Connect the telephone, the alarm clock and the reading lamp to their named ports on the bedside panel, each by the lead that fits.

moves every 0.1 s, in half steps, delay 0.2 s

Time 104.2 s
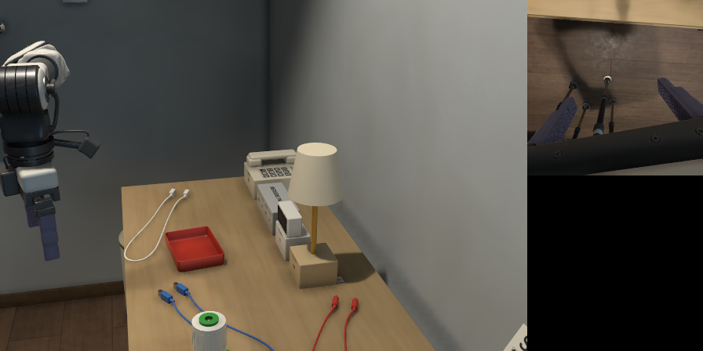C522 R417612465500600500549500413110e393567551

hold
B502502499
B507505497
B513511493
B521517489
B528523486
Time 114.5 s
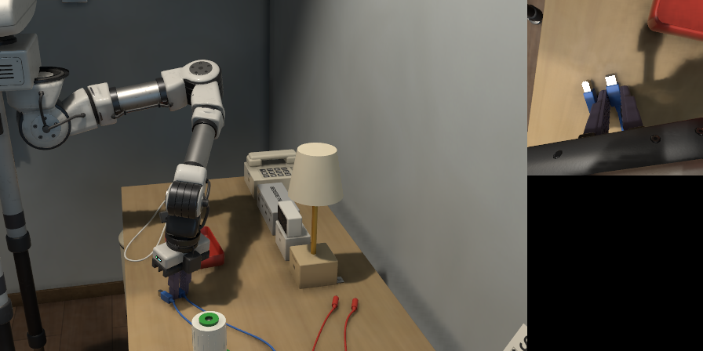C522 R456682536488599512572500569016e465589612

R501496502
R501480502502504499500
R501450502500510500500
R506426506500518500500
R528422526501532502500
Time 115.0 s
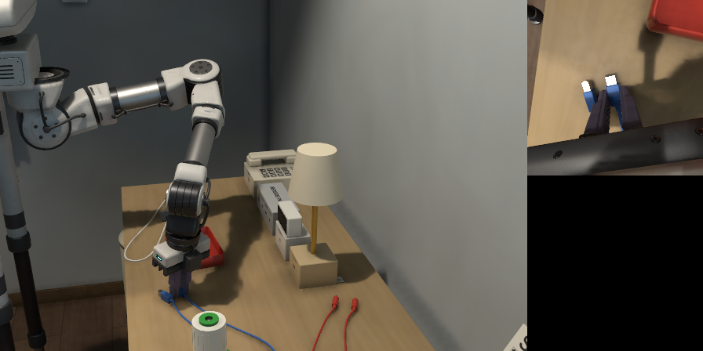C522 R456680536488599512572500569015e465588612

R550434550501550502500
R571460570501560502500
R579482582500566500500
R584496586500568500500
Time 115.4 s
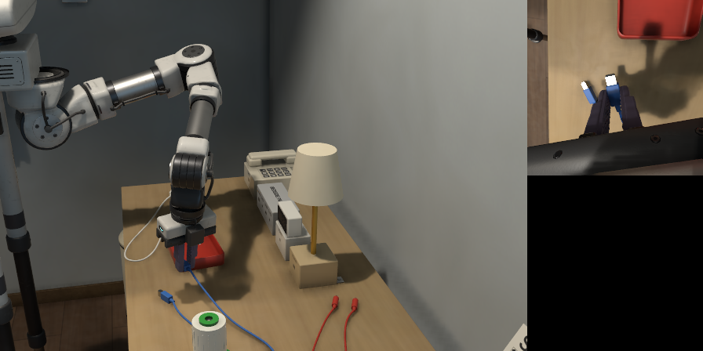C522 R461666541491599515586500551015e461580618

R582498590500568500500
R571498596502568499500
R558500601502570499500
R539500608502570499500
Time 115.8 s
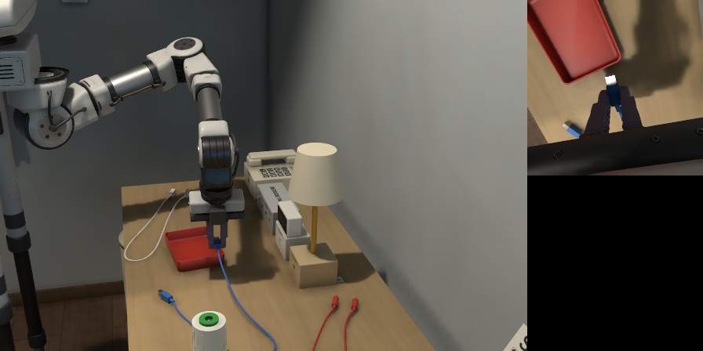C522 R477664558498599517600500508015e454579631

R523502613500568500500
R512502617500566500500
R508502617500566500500
R505504616500566500500
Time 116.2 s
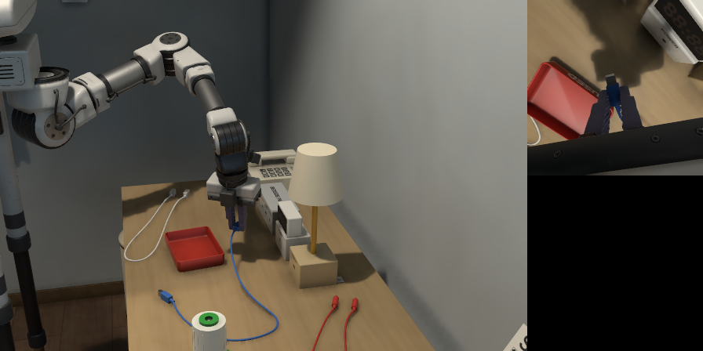C522 R486664579507598516592500461015e442578646

R504506614500566500500
R505514612503564501500e410520557
R503524605503564501500e419526547
R504538587500558500500e437530535
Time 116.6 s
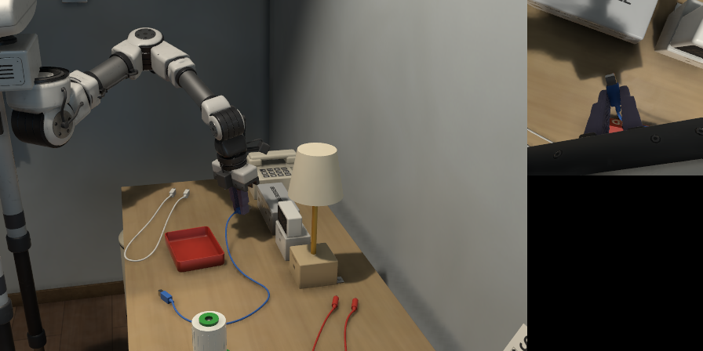C522 R487664600513598512570499428015e423579661

R503544567500548500500
R503538542500532500500
R500526525502520499500
R500512512
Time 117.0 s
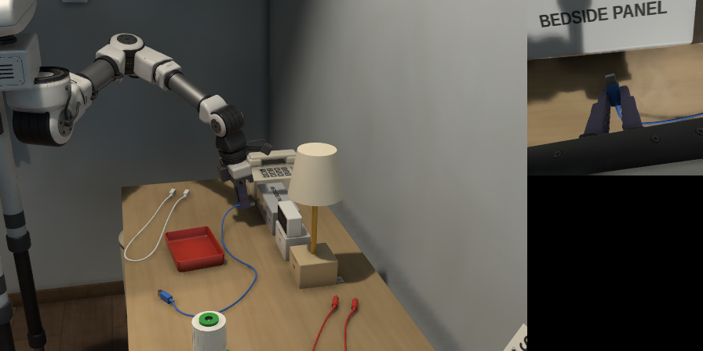C522 R488671621517598505531500405015e409584668

R499504503500504500500
R500500500
hold
hold
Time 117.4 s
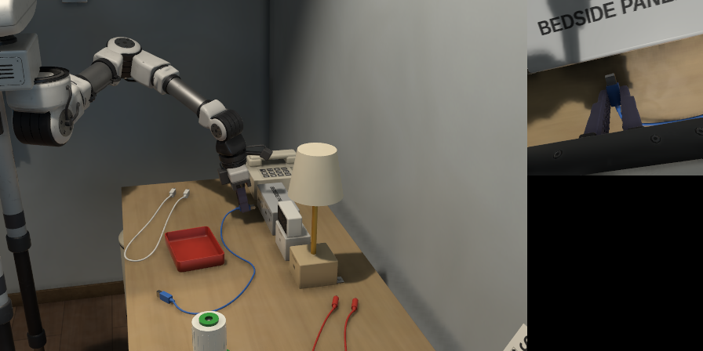C522 R488674624518598504523500403015e408586669

R501500513
R499500530
R499500548
R500500557
R506504549
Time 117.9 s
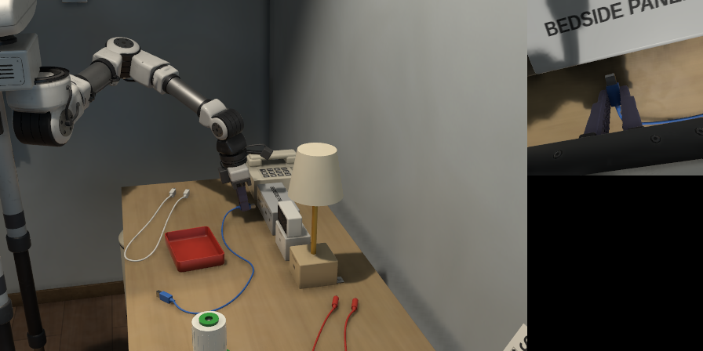C522 R488674627518598504522500403015e406586670

R511506533
R509504516
hold
hold
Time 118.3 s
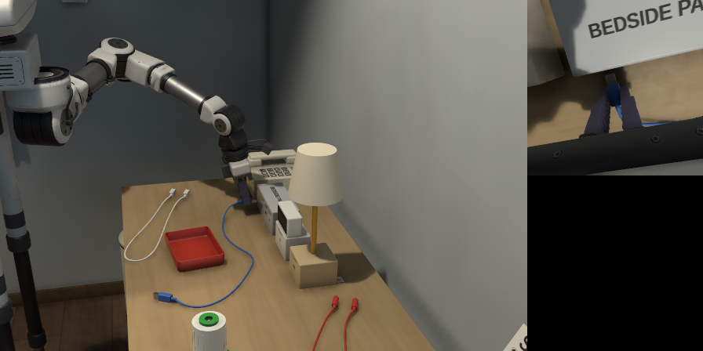C522 R489675636518598504522500403015e403587671

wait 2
R503500501
R505500502
R510500501
R511500503501500497500
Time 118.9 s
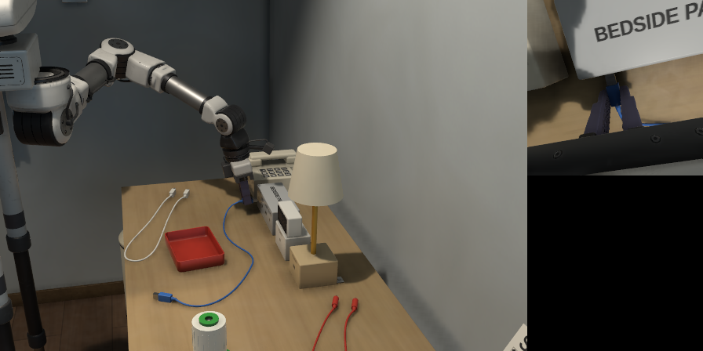C522 R490675637518598504522500403015e403587671

R513500502
R513500502
R515500503
R516502505501500497500
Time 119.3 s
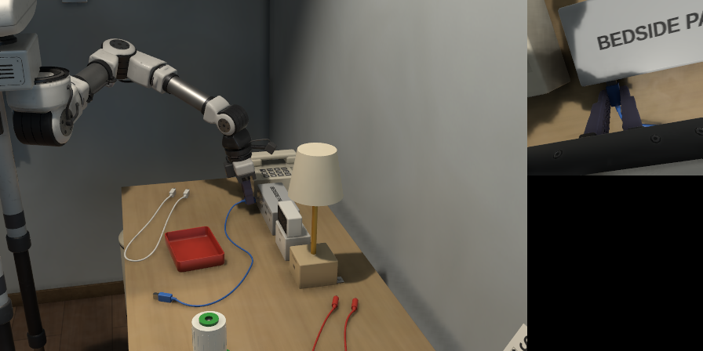C522 R491675637518598504522500403015e404588671

R516502505
R518502504
R521502505502500495500
R515502503
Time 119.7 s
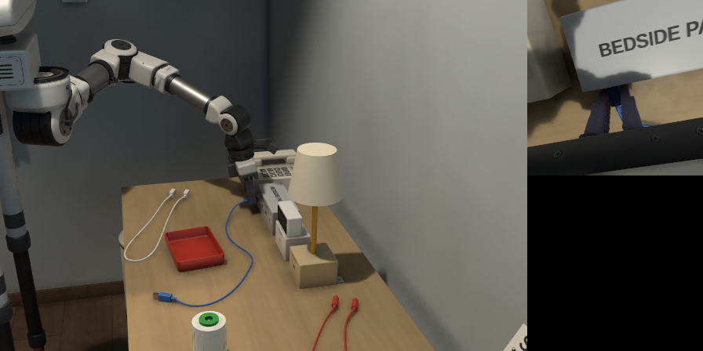C522 R493675638518598504522500403015e405588670

hold
hold
R505502502
R497502499
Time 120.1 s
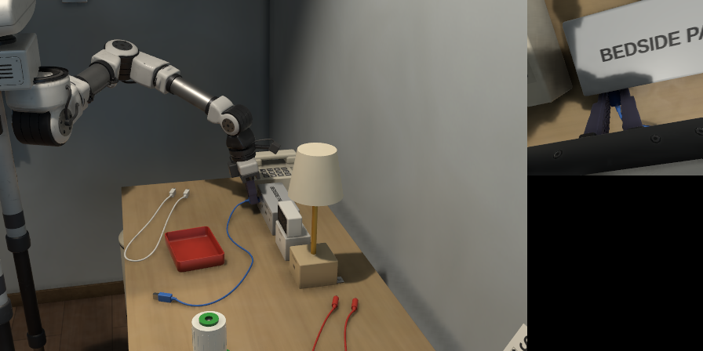C522 R494675638519598505522500403015e406588670

R495502498
hold
R496500497
hold
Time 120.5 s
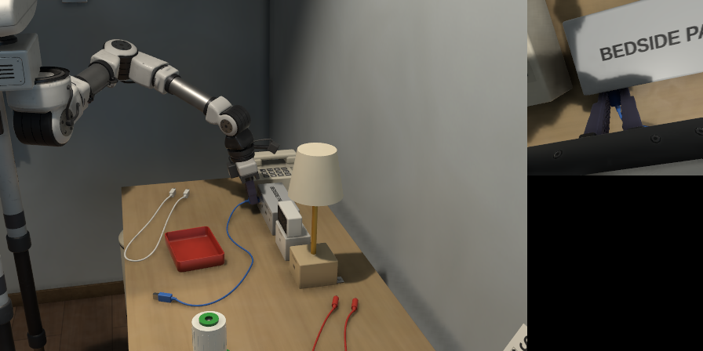C522 R494675638521598505522500403015e404588671

hold
R497500499499500503510
R499500498499500503509
hold
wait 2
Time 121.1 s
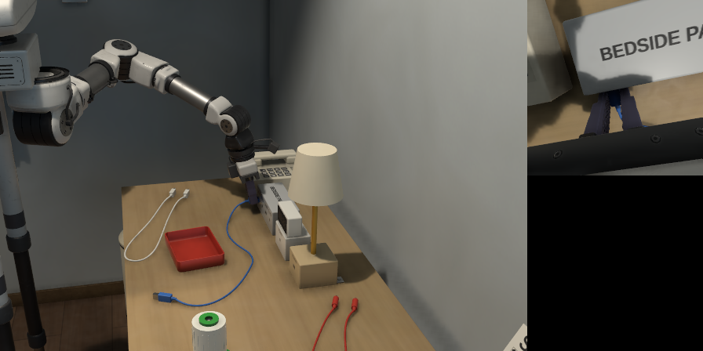C522 R494675638520598505523500403015e405588670

hold
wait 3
R497488499
R493474499500498500512
R483450498500490500500
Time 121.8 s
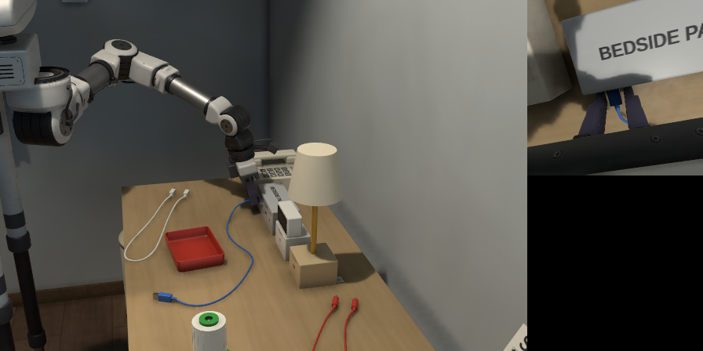C522 R494675638520598505522500403024e405588670

R473434492500478500500
R460426477500458500500
R448432456500440500500e481450490
R448456423500428500500e510484492
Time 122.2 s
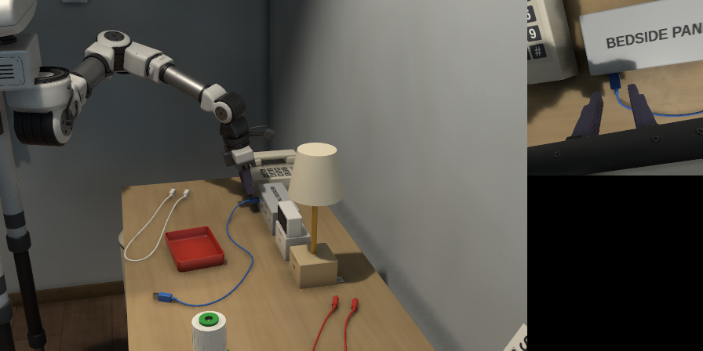C522 R490665636520598507532500405036e401582670

R454482395500424500500e548498487
R460498378500424500500
R461500375500424500500
R458500375498424501500e598514462
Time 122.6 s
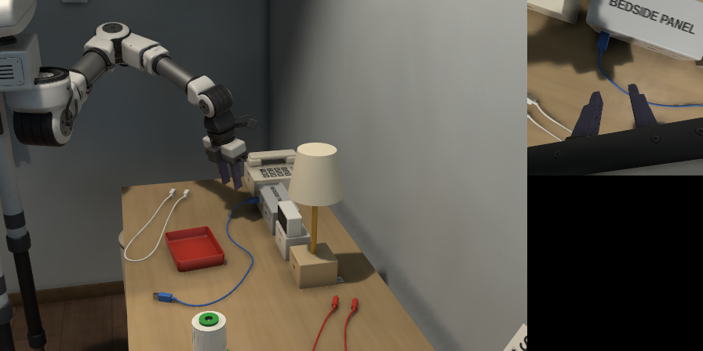C522 R480657620514598515573500432036e403576668

R458500375498424501500e604530456
R458502375500422500500e604522449
R458500375500422500500
R455500374500422500500
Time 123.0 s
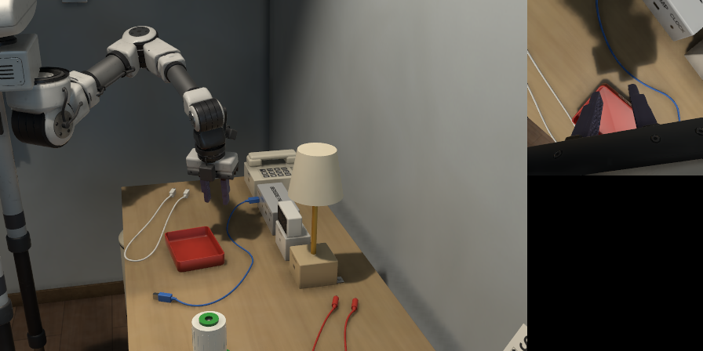C522 R471657595505598520597500478036e422578661

R455500374500422500500
R457502373500422500500
R457502373500422500500
R457500373498422501500
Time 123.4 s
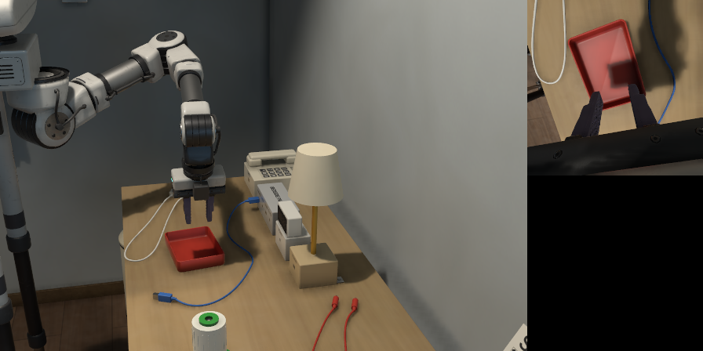C522 R464657573495598521597500524036e443578645

R458502375499422498500
R463516383499422498500
R468534397499424498500
R475552427498436501500
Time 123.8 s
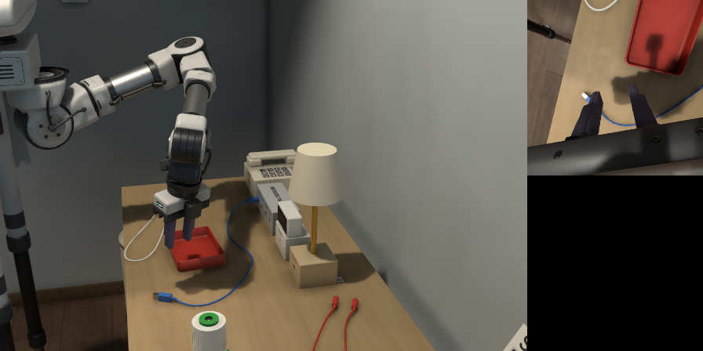C522 R454657545485598514566499575036e457578626

R486558453497450499500
R492550477497466499500
R497532486499478498500
R499516494500490500500
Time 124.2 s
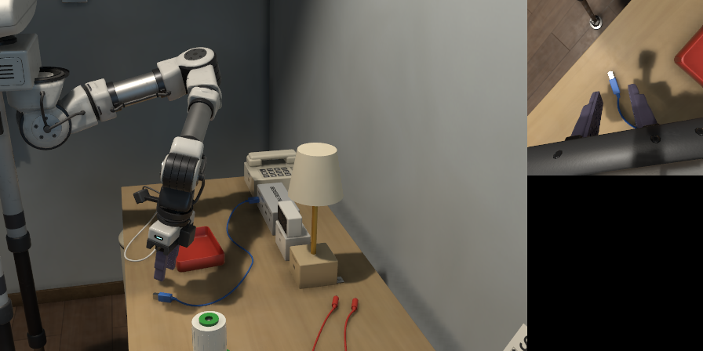C522 R450667531480598506530500595036e464582613

hold
hold
hold
hold
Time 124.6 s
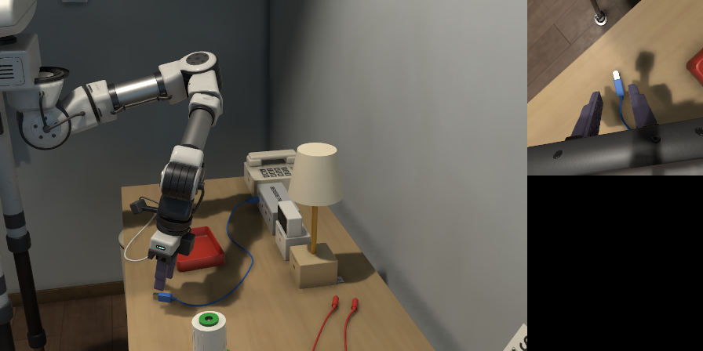C522 R450670530480598505523500597036e465584612

R501502502492500502483
R500508504484500504500
R500514509468500508500
R500520509456502511500
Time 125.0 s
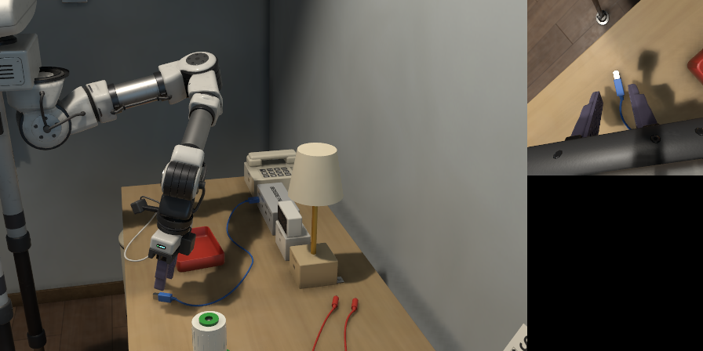C522 R450670530480598503524502597036e464584613

R501522511449500512500
R501522511454500512500
R499524507468500508500
R500526504
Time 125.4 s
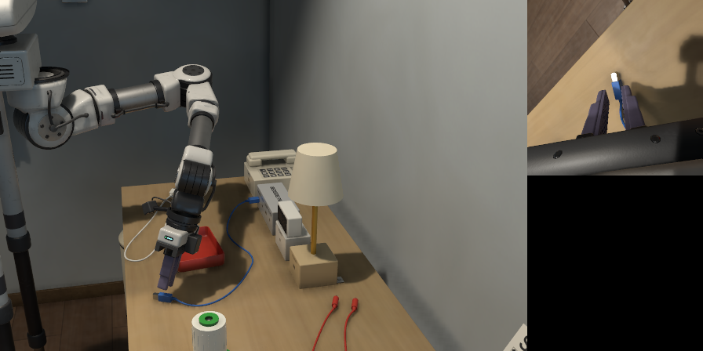C522 R450674532472592474523533592019e458596631

R500522500
R500514500
R499510498
hold
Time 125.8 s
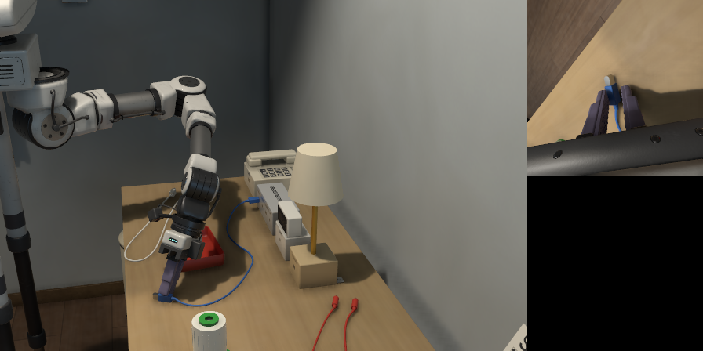C522 R450678532470589465522543588019e452605639

R498508492
R496508489
R497510486
R496510489
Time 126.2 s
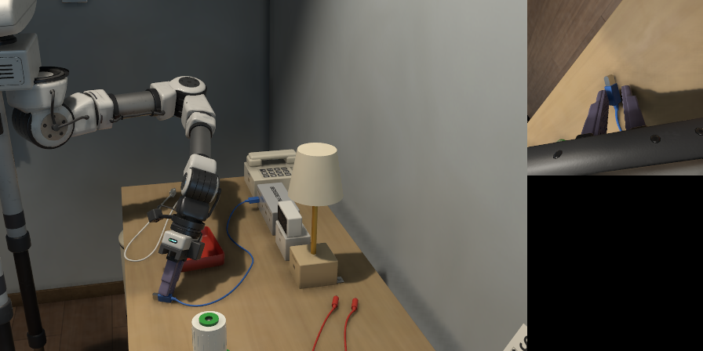C522 R450679532470588464522543588019e453605639

R498510492
R498508492502500499496
R498510492504500500500
R498510492508500498500
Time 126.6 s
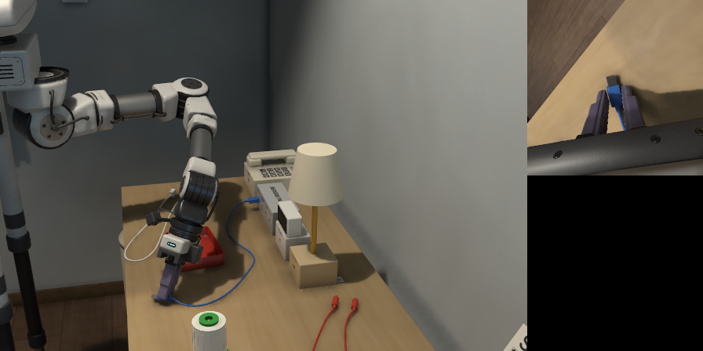C522 R450679530470589465522542588019e454605637

R496512493520502496500
R497512495530502492500
R499512494540500489500
R499512494542500488500
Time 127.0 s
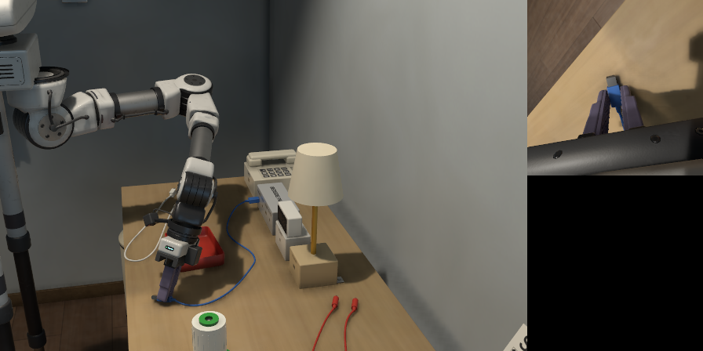C522 R450680529472593474523532592016e457602632

R500512496536500491500
R499512498528500493500
R499510498516500496500
R499510498
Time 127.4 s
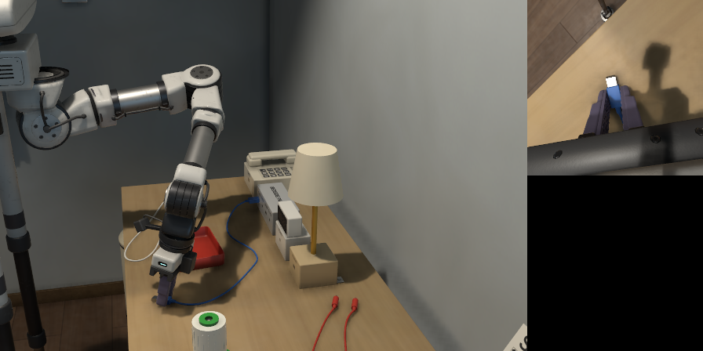C522 R449681529478598500524505597016e465592614

hold
hold
R499510498500500500492
R499510498500500500492
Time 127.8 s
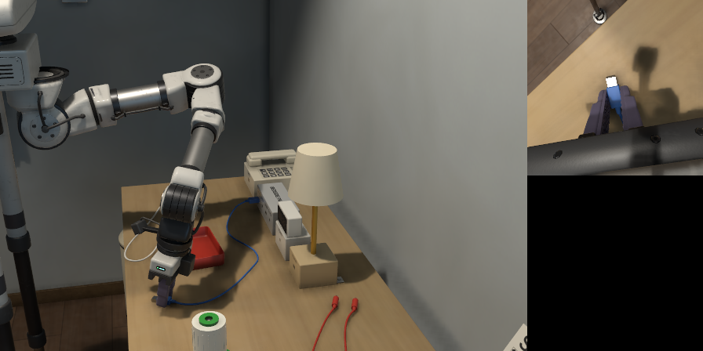C522 R449681529480598505525500597016e467591609

R499510498500500500492
hold
R500502500
R500490500500502500500
R500464500500506500500
R500428500500512500500
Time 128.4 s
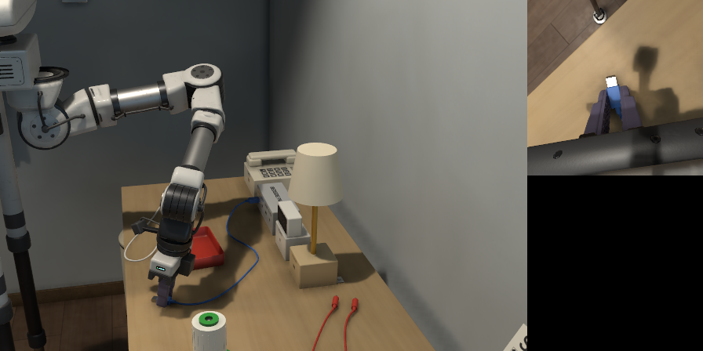C522 R449681529480598505525500597015e467591609

R510408515500522500500
R527408540500536500500
R544426567501550502500
R557448590503558501500
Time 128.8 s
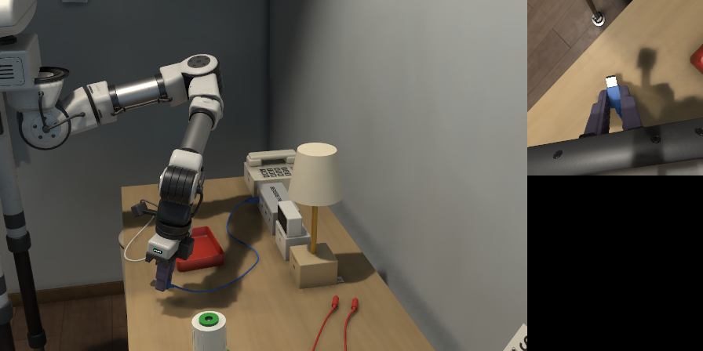C522 R450670530481598506533501594015e465584611

R565466601503562501500
R569472604500564500500
R567474605500566500500e457500572
R562476608502566499500
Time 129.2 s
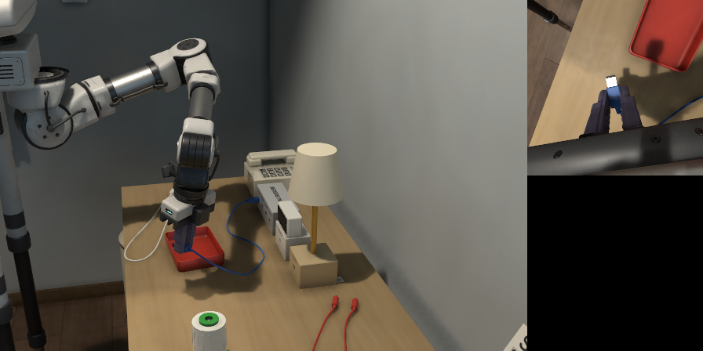C522 R460658546484598513565500576015e458578625

R548484611503566501500
R531492618503566501500
R512500621500566500500
R500506624500564500500
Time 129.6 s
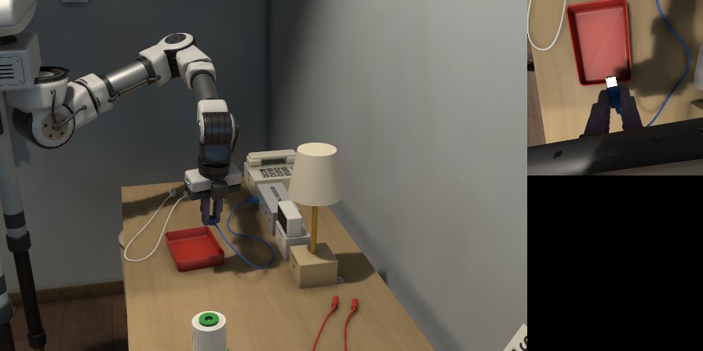C522 R472653567492598519592500539015e448578639

R492512621500562500500
R491514619500562500500
R489514620500562500500
R489512620502562499500
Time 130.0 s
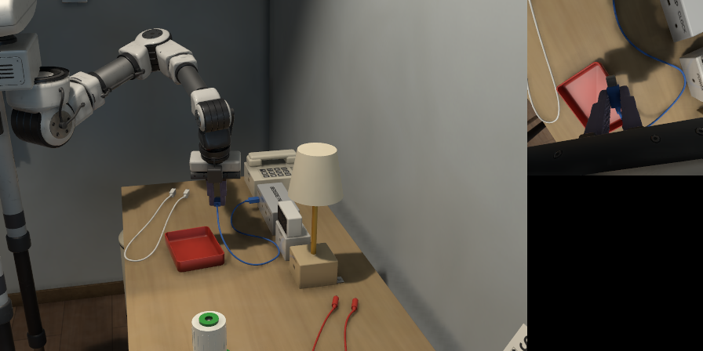C522 R473654589500598521600500501015e429578657

R489512620502562499500e372518550
R493512620501564502500e377520538
R502516620501564502500e387522528
R515518618500564500500e411526517
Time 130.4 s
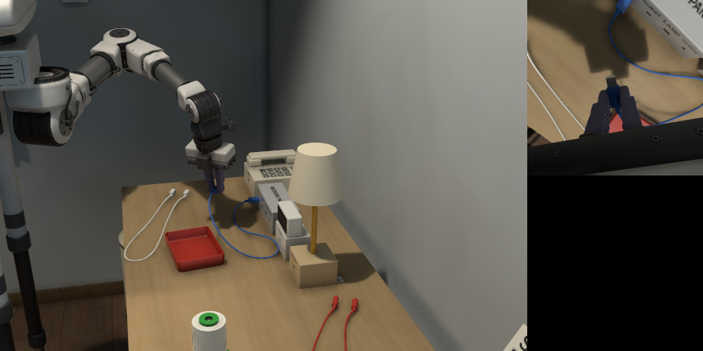C522 R471656613510598519591499459015e404581669

R530524612502562499500
R538534607502562499500
R540546592502560499500
R534552575500552500500
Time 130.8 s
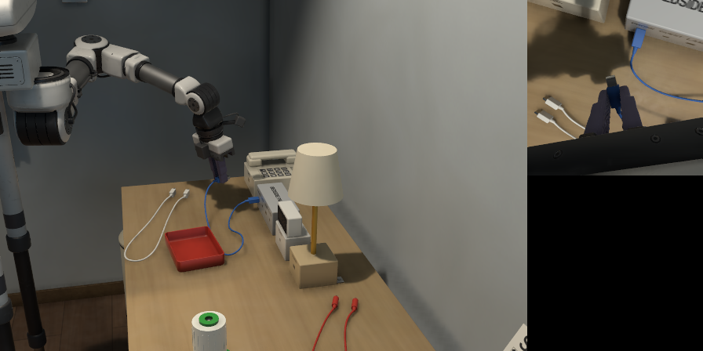C522 R474660639517598513561499421015e385586673

R525546553502540499500
R516536532502528499500
R509520516502516499500
R503508505500506500500
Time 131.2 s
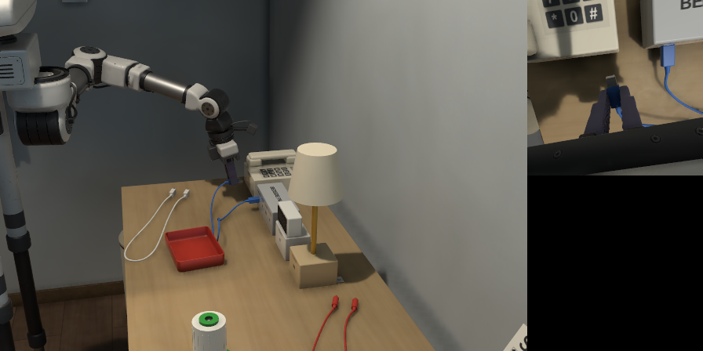C522 R480669654520598506532500405015e383593674

hold
R500500500
hold
R501500502
R500500509
R499500519
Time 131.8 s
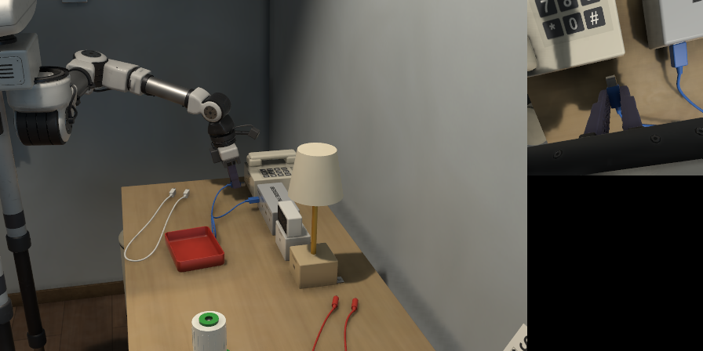C522 R481672657521598505523500403015e383595675

R497500536
R498500549
R500504550
R505508538
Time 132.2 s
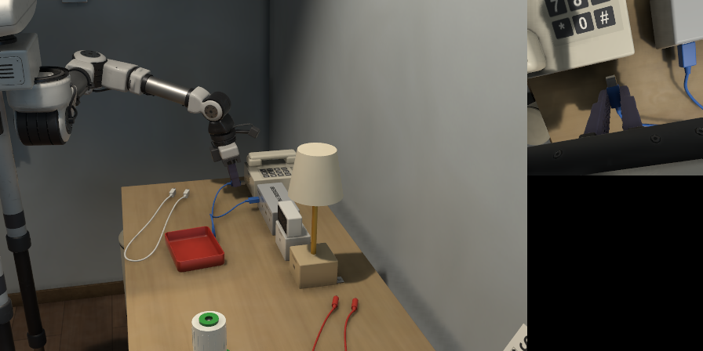C522 R481672661521598505523500403015e382595675

R507512526
R510512518
R507510508
hold
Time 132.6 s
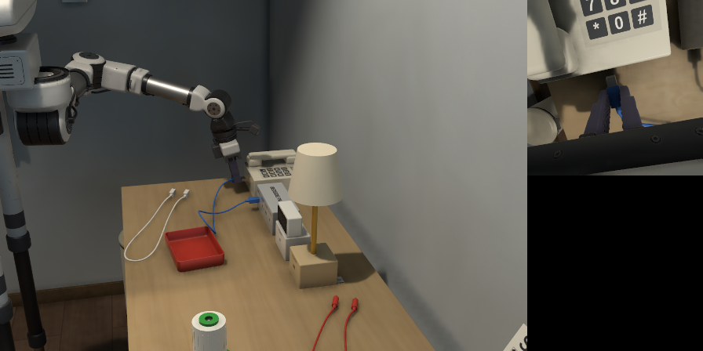C522 R482673669521598505523500403015e382597675

R500500500
hold
hold
R501500502
R505500502
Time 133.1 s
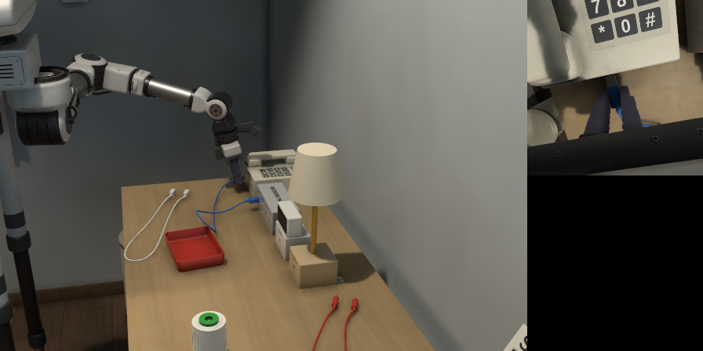C522 R483675670521598505523500403015e383598675

R508500502501500497500
R510500501
R511500503
R513500502
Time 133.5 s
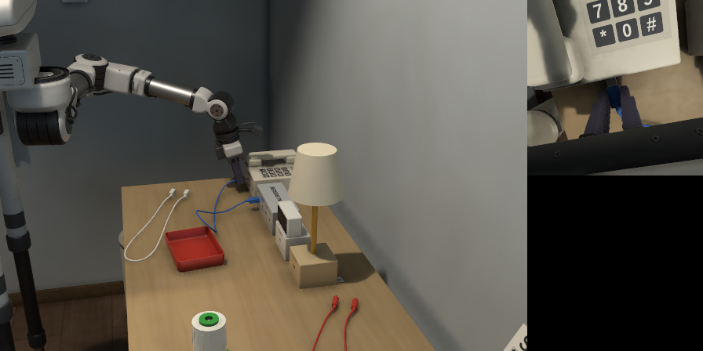C522 R484675671522597505523500403015e383598675

R514500504
R516500505501500497500
R516500505
R519500505
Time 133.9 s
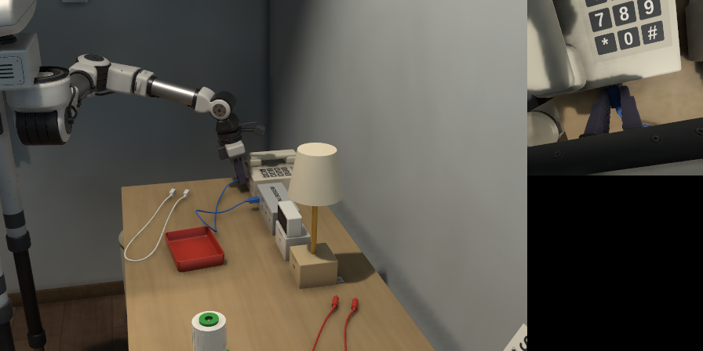C522 R486675671522597505523500403015e385598675

R521500505502500495500
R516500505
hold
R514500504
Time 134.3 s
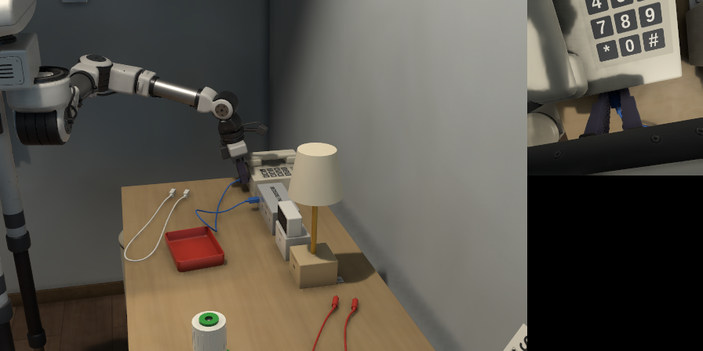C522 R487675671522597505523500403015e386598675

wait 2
R505500502
R497500499
R495500498
hold
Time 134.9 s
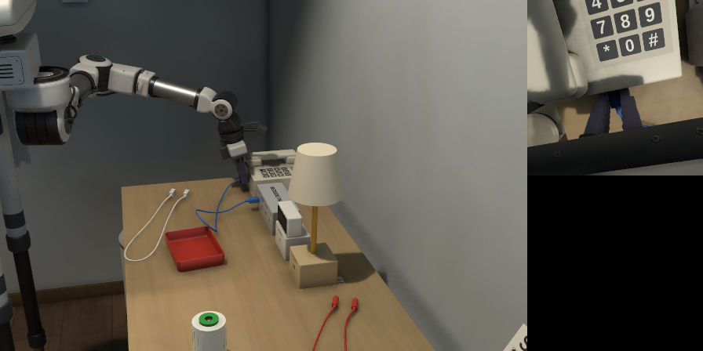C522 R487675672523597505522500403015e386599675

hold
R497498499498500501510
R499498498499500503509
R499498498501500502500
hold
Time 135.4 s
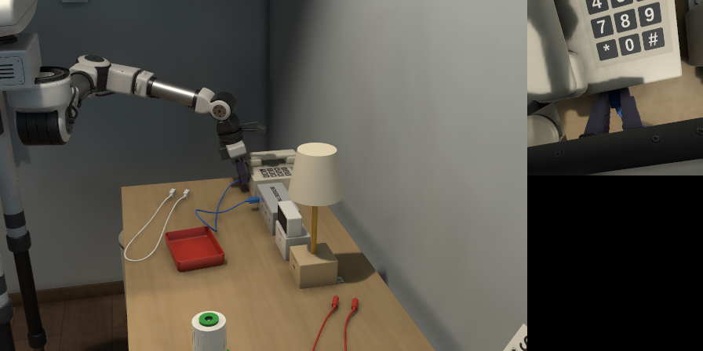C522 R487675671525597505523500403015e385599675

R498500501
hold
hold
hold
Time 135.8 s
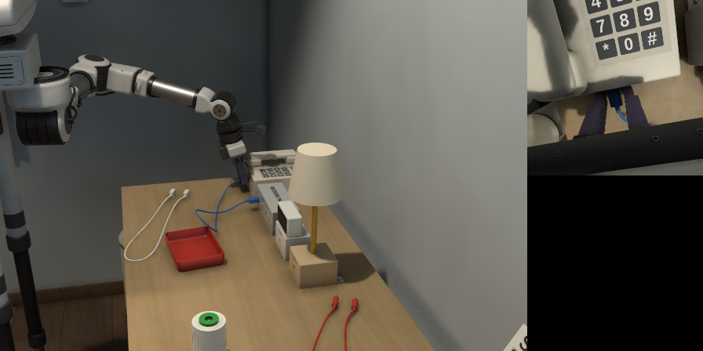C522 R487674671524597506523500403024e385598675

hold
R497488499
R494474494500500500512e487496501
R493462474499494498500e488486500
R492460448501486497500
R496468413503478496500
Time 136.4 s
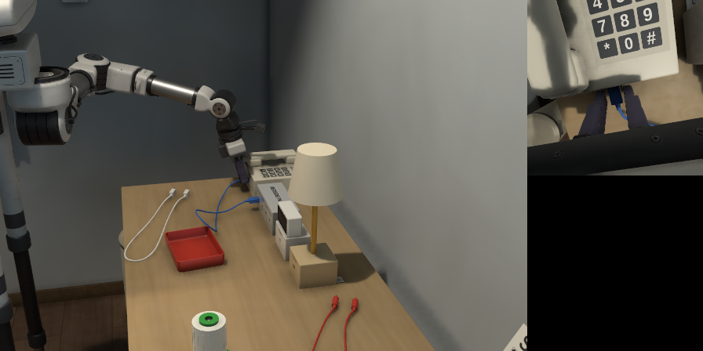C522 R486673671524597506523500403024e384598675

R499482386503472496500
R502490371503468496500
R501492369503466496500
R501490369503466496500
